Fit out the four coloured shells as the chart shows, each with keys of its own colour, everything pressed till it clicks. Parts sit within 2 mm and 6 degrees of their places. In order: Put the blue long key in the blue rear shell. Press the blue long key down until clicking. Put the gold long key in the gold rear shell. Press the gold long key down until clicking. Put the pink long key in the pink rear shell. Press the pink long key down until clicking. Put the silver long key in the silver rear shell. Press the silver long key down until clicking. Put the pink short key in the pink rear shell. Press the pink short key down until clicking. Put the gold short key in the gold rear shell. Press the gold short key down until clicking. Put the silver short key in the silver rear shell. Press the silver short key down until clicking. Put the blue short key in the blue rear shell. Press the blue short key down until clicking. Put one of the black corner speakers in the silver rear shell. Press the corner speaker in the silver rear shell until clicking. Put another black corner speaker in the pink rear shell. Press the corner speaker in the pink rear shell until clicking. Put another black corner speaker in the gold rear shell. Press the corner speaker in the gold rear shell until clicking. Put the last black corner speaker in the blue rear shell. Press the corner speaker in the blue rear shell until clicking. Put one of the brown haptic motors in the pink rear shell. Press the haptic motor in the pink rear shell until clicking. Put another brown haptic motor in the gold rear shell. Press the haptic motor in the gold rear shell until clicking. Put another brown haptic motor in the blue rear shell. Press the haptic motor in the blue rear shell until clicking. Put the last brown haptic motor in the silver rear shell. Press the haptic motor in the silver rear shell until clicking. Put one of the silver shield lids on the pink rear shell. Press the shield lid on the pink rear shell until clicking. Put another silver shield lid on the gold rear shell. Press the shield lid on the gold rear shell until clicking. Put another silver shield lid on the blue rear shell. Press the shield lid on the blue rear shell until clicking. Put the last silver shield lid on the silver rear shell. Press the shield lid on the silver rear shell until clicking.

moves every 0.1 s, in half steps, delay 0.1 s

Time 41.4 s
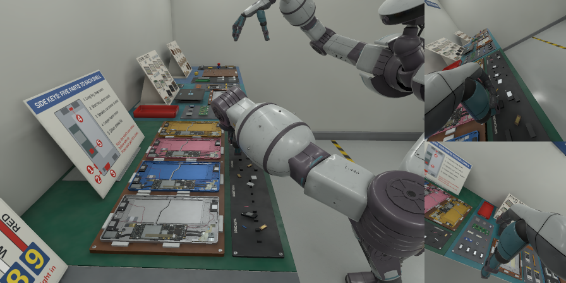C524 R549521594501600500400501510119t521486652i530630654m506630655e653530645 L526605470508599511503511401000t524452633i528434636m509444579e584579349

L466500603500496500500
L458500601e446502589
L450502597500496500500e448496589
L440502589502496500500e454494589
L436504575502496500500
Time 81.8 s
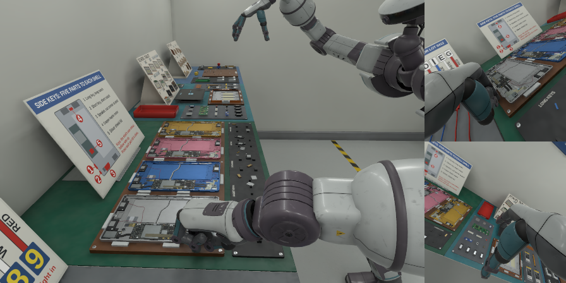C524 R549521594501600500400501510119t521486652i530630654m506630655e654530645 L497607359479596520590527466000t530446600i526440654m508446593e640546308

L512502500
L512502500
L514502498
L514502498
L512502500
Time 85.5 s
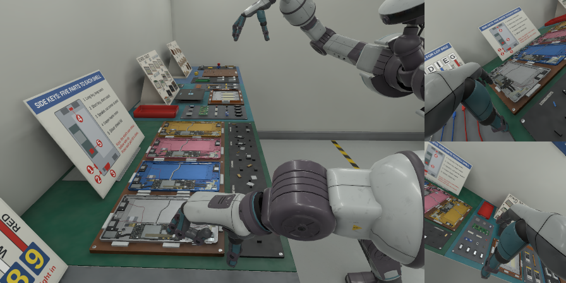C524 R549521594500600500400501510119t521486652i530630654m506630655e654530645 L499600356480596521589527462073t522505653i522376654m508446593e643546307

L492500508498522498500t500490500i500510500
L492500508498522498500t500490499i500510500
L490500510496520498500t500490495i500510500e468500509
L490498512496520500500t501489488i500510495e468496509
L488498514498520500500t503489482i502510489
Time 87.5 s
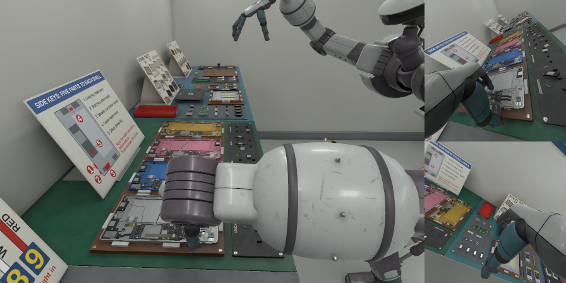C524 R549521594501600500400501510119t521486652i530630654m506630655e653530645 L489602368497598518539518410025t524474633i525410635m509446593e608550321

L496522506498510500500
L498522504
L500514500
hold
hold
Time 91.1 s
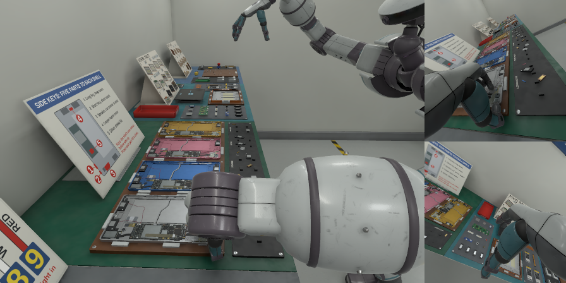C524 R549521594500600500400501510119t521486652i530630654m506630655e653530645 L501610369499599517532516407026t524474633i525410635m509446593e617550317

L500494498
L498492496
L496490494
L496490494
L498494498
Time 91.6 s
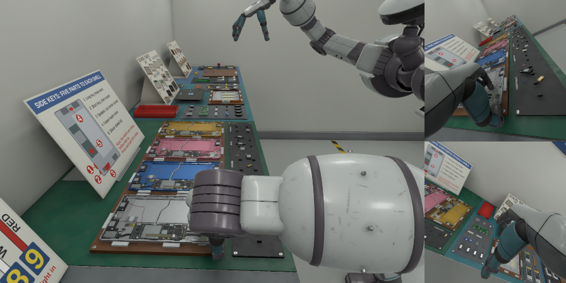C524 R549521594501600500400501510119t521486652i530630654m506630655e653530645 L502608368499599517532516407026t524474633i525410635m509446593e617550316

hold
hold
hold
L488498500500492500500
L476498501498482500500
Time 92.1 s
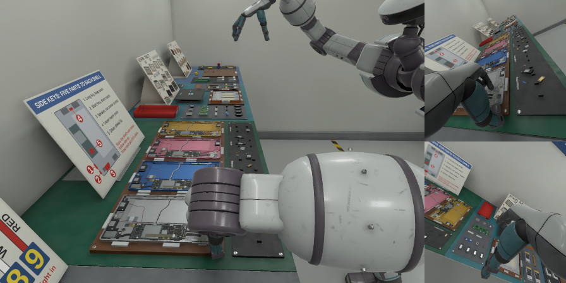C524 R549521594501600500400501510119t521486652i530630654m506630655e653530645 L501607368499599517533516407026t524474633i525410635m509446593e617550317

L462498501498478500500
L456500501498478500500
L462504501500482502500
L472506501500486502500
L486504500500492502500
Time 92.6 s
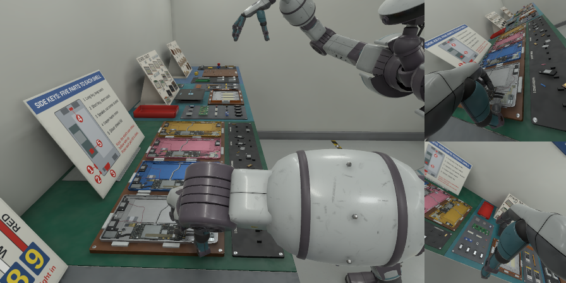C524 R549521594501600500400501510119t521486652i530630654m506630655e653530645 L492608369496599516548515414026t524474633i525410635m509446593e614550318

hold
hold
hold
L500504500498498500500
L500508500
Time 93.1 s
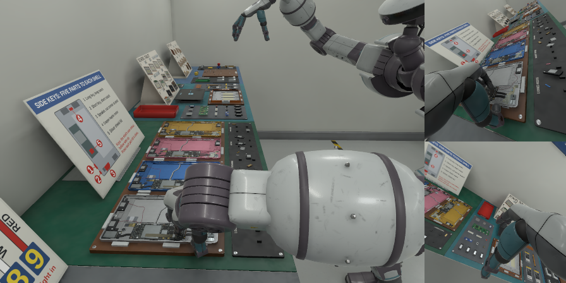C524 R549521594501600500400501510119t521486652i530630654m506630655e653530645 L491608369495599515550516415026t524474633i525410635m509446593e614550318

L500510502
L500508502
L500504502
L500502502
L500502502
hold
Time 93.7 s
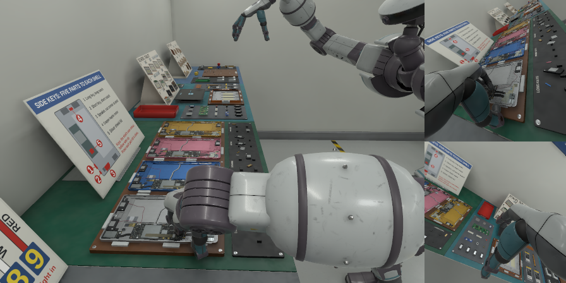C524 R549521594501600500400501510119t521486652i530630654m506630655e653530645 L491610369495599515551515415026t524474633i525410635m509446593e614551318

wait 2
L500502502
L502502502
L506502502
L510502500e508492494
L512502500
L512502500
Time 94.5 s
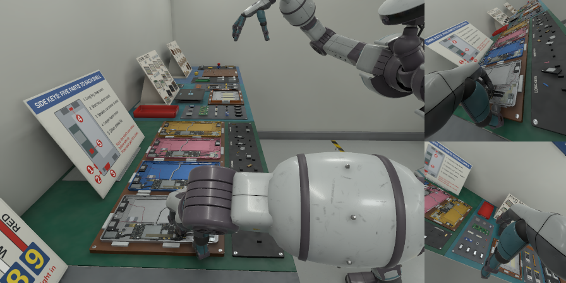C524 R549521594501600500400501510119t521486652i530630654m506630655e653530645 L492610369496599515551515415026t523474633i525410635m509446593e614550318

L512502500
L512502500t502501500
L512502500
L512502500
L512502500
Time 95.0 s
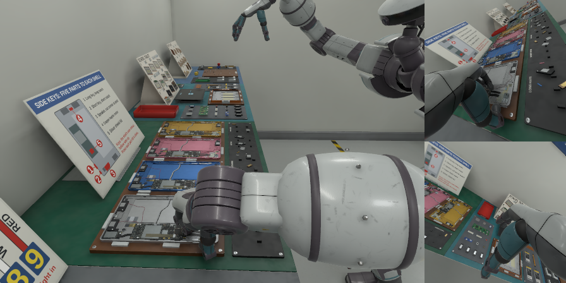C524 R549521594501600500400501510119t521486652i530630654m506630655e653530645 L495610369496599515551515415026t524475633i525410635m509446593e617550316

L512502500
L510502500
L510502500t501500501
L512502500
L512502500
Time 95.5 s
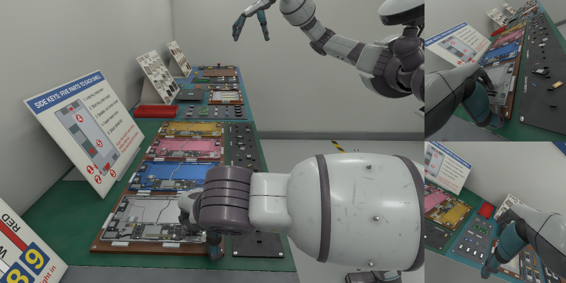C524 R549521594501600500400501510119t521486652i530630654m506630655e653530645 L498610369496599515551515415026t524475633i525410635m509446593e620549315

L512502500
L512502500t502500501
L512502500
L508500500
L502496496
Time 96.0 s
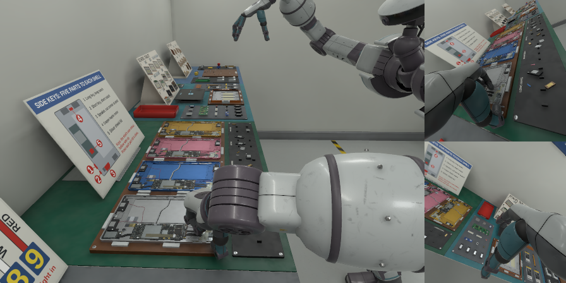C524 R549521594501600500400501510119t521486652i530630654m506630655e653530645 L501610369496599514551515415025t525474633i525410635m509446593e623549314

L498494494
L496490494t499500500
L494488496t499500499
L496490496t499500499
L498496498
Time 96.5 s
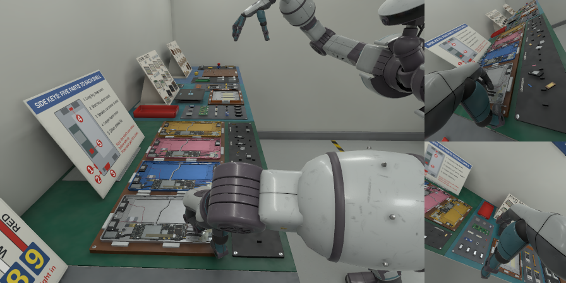C524 R549521594501600500400501510119t521486652i530630654m506630655e653530645 L500608368495599515551515415026t525474633i525410635m509446593e623549314

hold
hold
L502498500500512500500t499497500i500504500
L504496498498522500500t500493500i501507500
L506498496498526498500t500490500i501510500
L506500494498526498500t500490500i501510500
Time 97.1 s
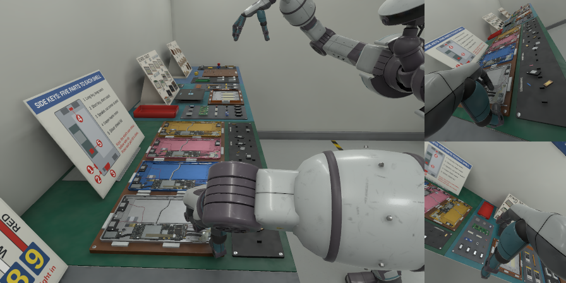C524 R549521594500600500400501510119t521486652i530630654m506630655e653530645 L501607367496599515544515412021t524471633i525413635m509446593e621549315

L508500492498526498500i501510500e480496512
L512500492498526500500t500495500i501505500
L512498492496526500500t500495500i501505500
L512502492496526498500t499500500i500501500
L510500492496526498500t500503499i500504499m500500499
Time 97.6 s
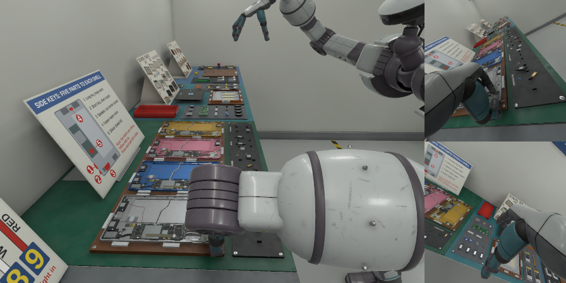C524 R549521594501600500400501510119t521486652i530630654m506630655e653530645 L504607365500599513522513403003t524459633i527426635m509446593e616549317

L512502492498526498500t500501500i500501500m500499500
L512500492498526500500t500496500
L510502494496526500500t500498500i500501500
L506502496496526500500t500496498i500503498m500500497
L504504498498524498500t500498500i500499500m500501500
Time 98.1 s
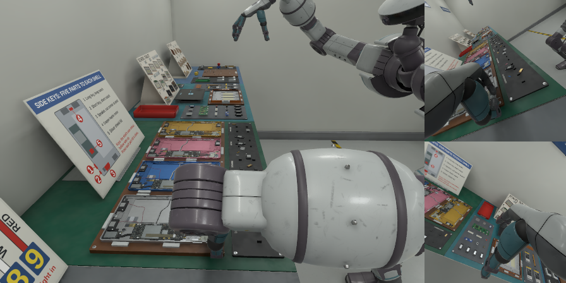C524 R549521594501600500400501510119t521486652i530630654m506630655e653530645 L507607363502599510499511401001t524458633i527428635m509445593e611550320

L502504498498514498500t500498500i500501500m500501500
Lt500497499i500502499m500500498
Lt500500501i500499501m500500501
L500498500500500500500
L502500502t500501501
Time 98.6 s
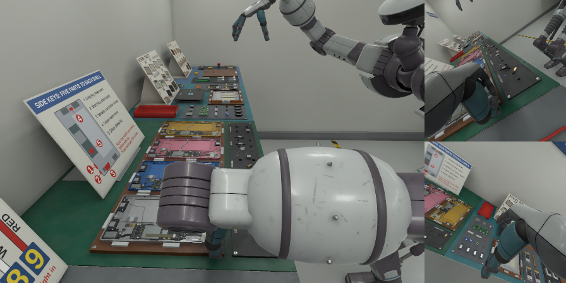C524 R549521594501600500400501510119t521486652i530630654m506630655e653530645 L507608362504600509488509401000t524455632i527430634m509446591e608551322

L506504504e504492496
L510508504
L508508504
L504512504
L500512504
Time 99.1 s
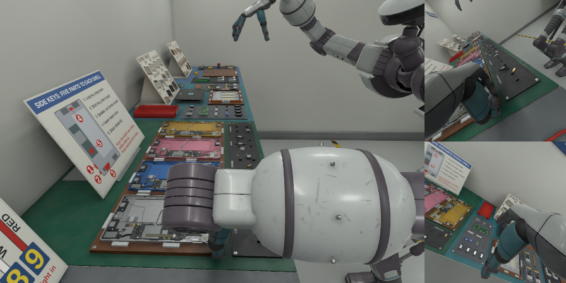C524 R549521594501600500400501510119t521486652i530630654m506630655e653530645 L509609363504600509488509401000t524456633i527428636m509446593e609550321

L498510502
L498506500
L498504500
L500504500
hold
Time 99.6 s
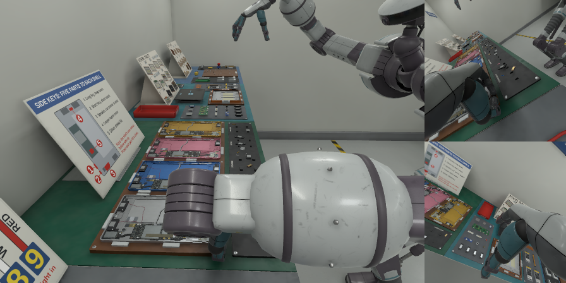C524 R549521594500600500400501510119t521486652i530630654m506630655e653530645 L509611364504600509488509401000t524455633i527428636m509446593e609551321

Lt500499501i500502500
Lt500496501i500505500
Li500505500
Lt500496500i501505499
Lt500496500
Lt500499499m500500499
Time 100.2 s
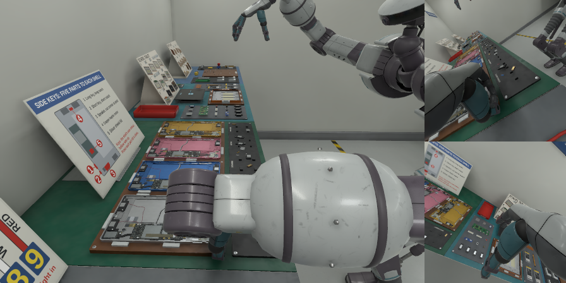C524 R549521594501600500400501510119t521486652i530630654m506630655e653530645 L509611364504600509488509401000t524451633i527433636m509446593e609551321

Lt501497498i501504498m500500497
Lt501495497i501506496m500501496
Lm500500496
Li501506497m500500496
L500500500m500500496
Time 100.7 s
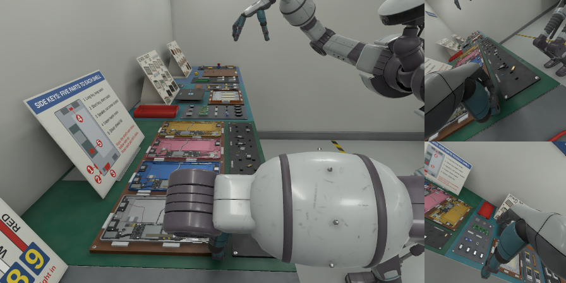C524 R549521594501600500400501510119t521486652i530630654m506630655e653530645 L509611364504600509488509401000t524451633i528433635m509446589e609551321

L502498500m500500496
L506498500
L510500498m500500496
L510500498
L508500498t501496498i501504498
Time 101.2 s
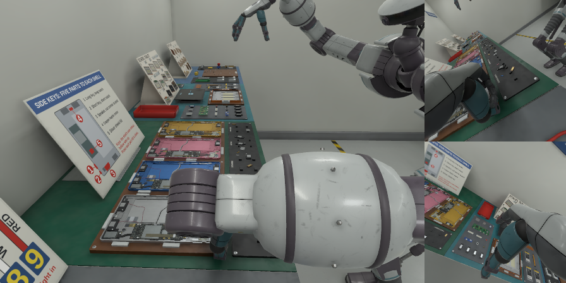C524 R549521594501600500400501510119t521486652i530630654m506630655e653530645 L510611363504600509488509401000t524451633i528434636m509446583e610551320

Lt500499499i500501499m500500501
Lt500501500i500499500m500500502
Lm500500502
Lt500503500i499496500m500500504
Lt500504500i499495500m500500507
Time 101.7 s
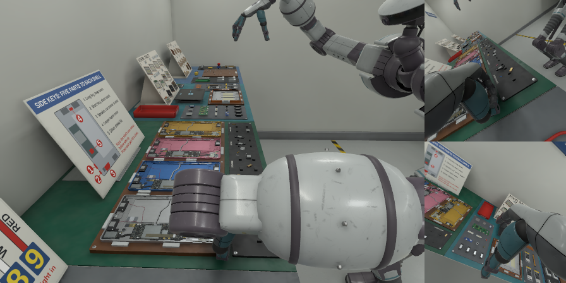C524 R549521594501600500400501510119t521486652i530630654m506630655e653530645 L511611363504600509488509401000t524452633i528433636m509446583e611551320

Lt500503500m500500507
Lm500499505
Lm500499503
L498498500
L494496502
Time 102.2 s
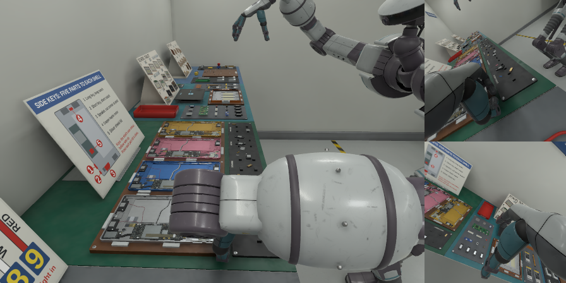C524 R549521594501600500400501510119t521486652i530630654m506630655e653530645 L511611363504600509488509401000t524456633i527428636m509446592e611551320

L490496504
L488498504
L492498502
hold
hold
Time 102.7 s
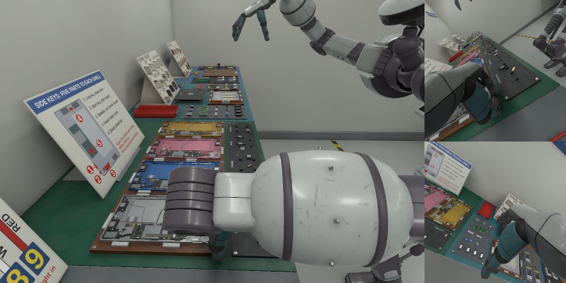C524 R549521594501600500400501510119t521486652i530630654m506630655e653530645 L509610364504600509488509401000t524456633i527428636m509446592e609551321

hold
L500504500498498502500
L500506502498498504500
L502506502498498504500
L502506500
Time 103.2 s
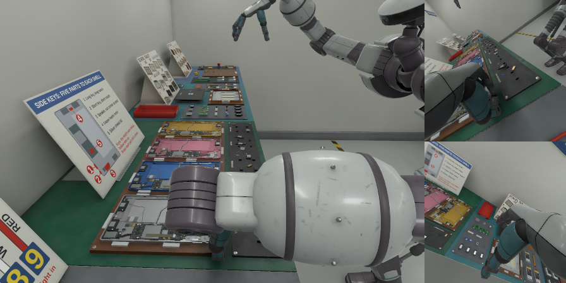C524 R549521594501600500400501510119t521486652i530630654m506630655e653530645 L508611364502600508489508401000t524456633i527428636m509446592e610551321

L500504500
hold
Lt500499501i500502500
Lt500496501i500505500
hold
Lt500496500i501505500
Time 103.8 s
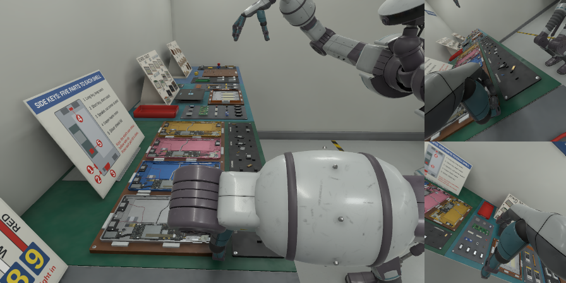C524 R549521594501600500400501510119t521486652i530630654m506630655e653530645 L509611364501600507489508401000t524454633i527430636m509446592e610551320

Lt500496500
Lt500500499i500502499
Lt500497498i500503498m500500498
Lt501495497i501505497m500501496
hold
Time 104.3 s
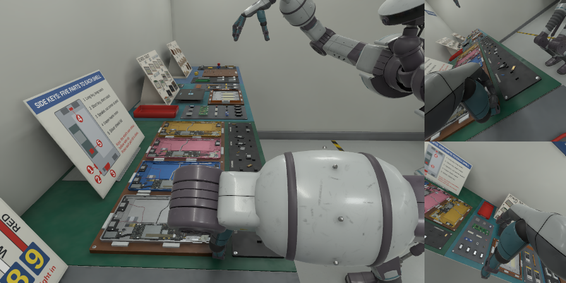C524 R549521594501600500400501510119t521486652i530630654m506630655e653530645 L509611364501600508489508401000t524452633i528434635m509445592e610551320

Li501506497m500500496
Lm500500496
Lm500500496
Lm500500496
L500502500
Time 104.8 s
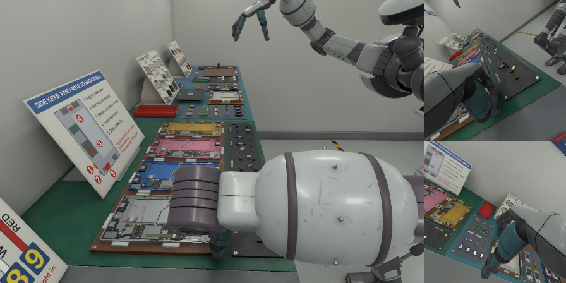C524 R549521594500600500400501510119t521486652i530630654m506630655e653530645 L509611364501600508489508401000t524452633i528434635m509446585e610551320

L500492500m500500496
L498484500
L482482502500494496500
L464488503498486494500t501494497m500499498
L450494507498482492500e461494525
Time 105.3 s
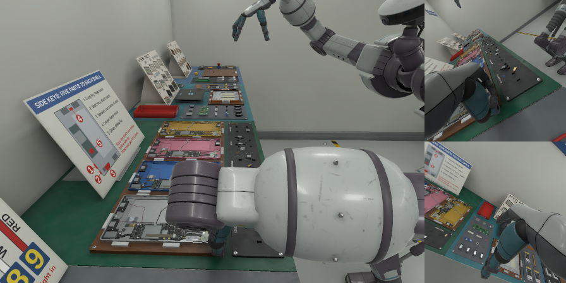C524 R549521594500600500400501510119t521486652i530630654m506630655e653530645 L507609364502600508491508401000t524452633i528434636m509446580e609550321

L448498505498482492500
L458500505498484494500
L470500503498486496500
L484500502
hold
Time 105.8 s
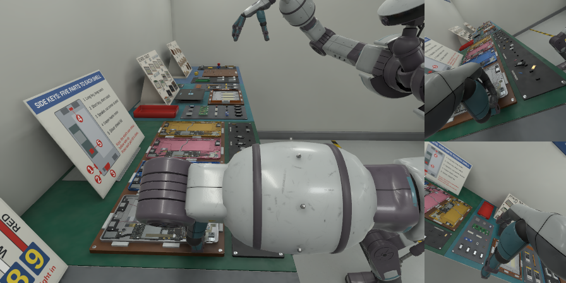C524 R549521594501600500400501510119t521486652i530630654m506630655e653530645 L496608365508599507506506400000t524452633i528434636m509445579e600550327

L500500500
hold
hold
L500502500
L500506500
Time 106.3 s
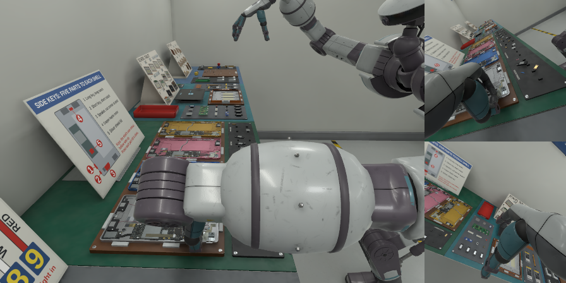C524 R549521594501600500400501510119t521486652i530630654m506630655e653530645 L496608365508599507507506400000t524452633i528434636m509445579e600550327

L500508500
L500508500
L498504500
L496502500t501495498i501504498m500499500
L496500500t500498499i500502499m500499500
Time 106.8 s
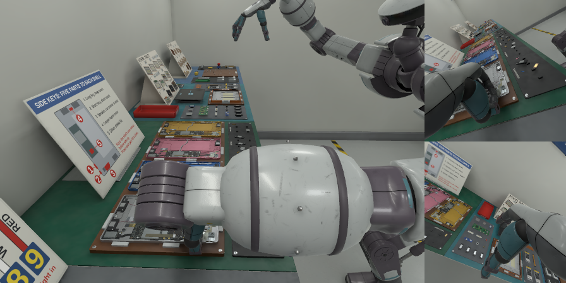C524 R549521594501600500400501510119t521486652i530630654m506630655e653530645 L495609365508599507507506400000t524452633i528434636m509445579e599551327

Lt500501500i500499500m500501500
Lm500501500
Lt500503500i500496500m500501503
Lt500504500i499495500m500500507
L500500500t500503500m500499509
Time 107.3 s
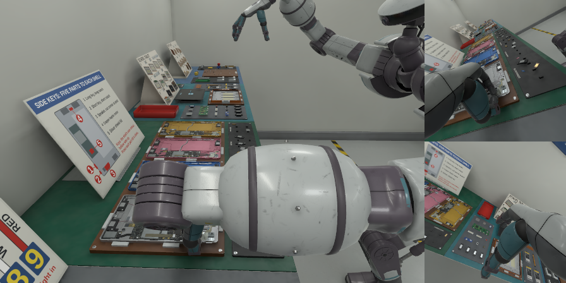C524 R549521594501600500400501510119t521486652i530630654m506630655e653530645 L495609365508599507507506400000t524454633i528431635m509446580e599551328

Lm500500508
Li500499500m500500507
L500496502504502502500m500500503
L500492504508502506500m500500502
L502494510508502506500m500500501
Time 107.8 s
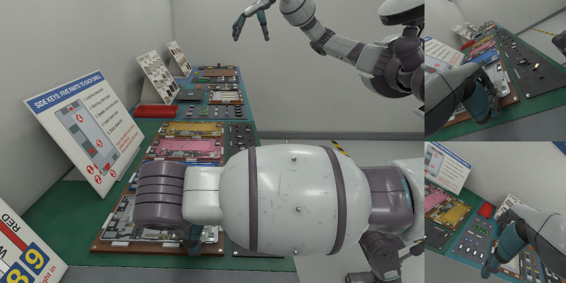C524 R549521594501600500400501510119t521486652i530630654m506630655e653530645 L495609366507599508506508401000t524456633i527428636m509445591e599551328

L502498516506502504500
L500502514
hold
L500506502m500500501
L500508500
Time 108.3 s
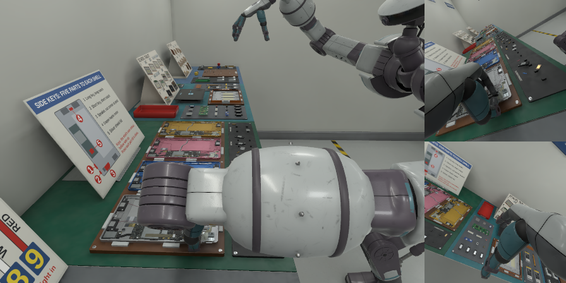C524 R549521594501600500400501510119t521486652i530630654m506630655e653530645 L495609368504599512505512401000t524456633i527428636m509445592e600552327

L500512500
L500514500
L500516500
L500518500t501501502
L500518502
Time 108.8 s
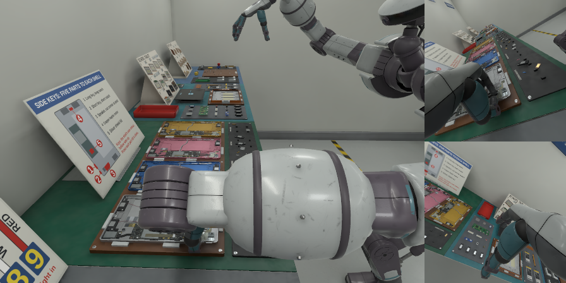C524 R549521594500600500400500510119t521486652i530630654m506630655e653530645 L495610368504599512505512401000t524455631i527428636m509445593e600552327

Lt500502504
hold
hold
Lt500503505
L500508502e500494500
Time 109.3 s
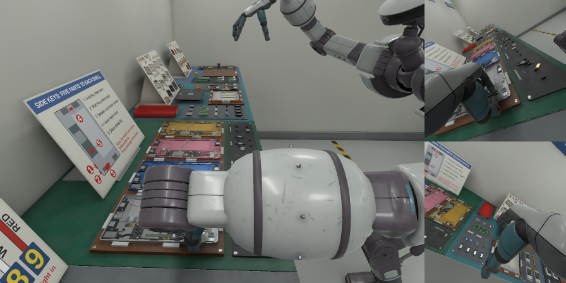C524 R549521594500600500400500510119t521486652i530630654m506630655e653530645 L495610368504599512505511401000t524454632i527428636m509445593e600552327

L500494502t501504505
L506480506500496500500t501508504i500496500
L516472512500490500500t500512501i499493499
L528470519498480500500t500511500i499490500
L535482525496470500500t500507498i499491500
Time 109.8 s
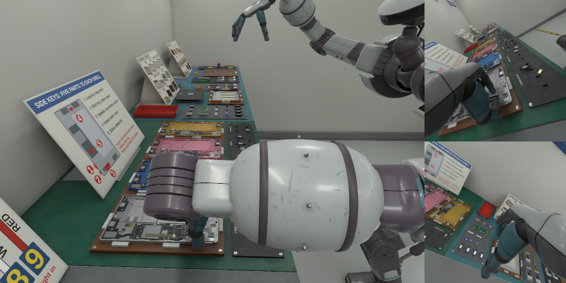C524 R549521594501600500400501510119t521486652i530630654m506630655e653530645 L497605370504599511510511401010t525464636i526422635m509445593e603550325

L539492529496464500500t500503498i499495500
L541498531496464500500t500500498
L543498533496462500500
L545498535496462498500
L547500537496462498500
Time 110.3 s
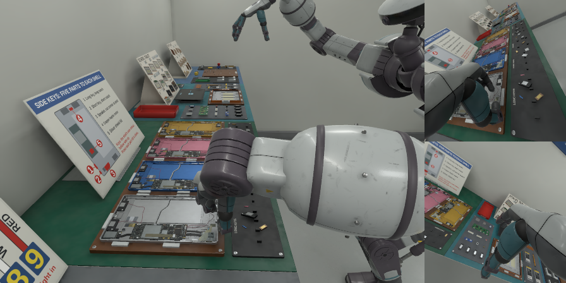C524 R549521594501600500400501510119t521486652i530630654m506630655e653530645 L507603378501600506541505409017t524468634i525416635m509445593e619547315

L547500537496464498500
L545502535496464498500
L543502535496464498500
L543504535496464498500
L541506533496462496500
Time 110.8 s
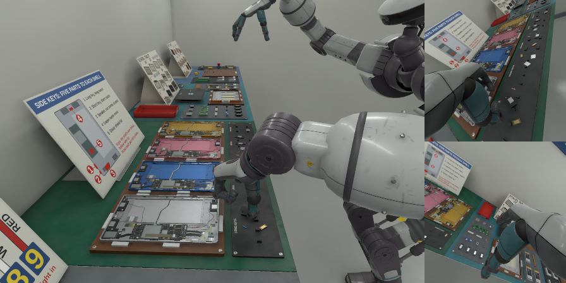C524 R549521594501600500400501510119t521486652i530630654m506630655e653530645 L519604387502600502569500428017t525468634i525416635m509445593e633546310

L537510529496462496500
L533514527496464496500
L527518523498470496500
L520524516498480498500
L510522508500488498500e498496500
